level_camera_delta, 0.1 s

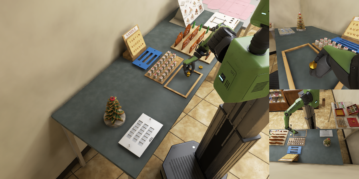R 409 1120 1126, 0 87 -49, -100 -1 -3, 9, tips 15 29 124, 15 61 126, 7 44 67, -10 41 60. Base. Camera 1159, 1 76 65, 100 -1 0

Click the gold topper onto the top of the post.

R470470486487492501491t500505499i501495498m500500500r500500500 B500500500
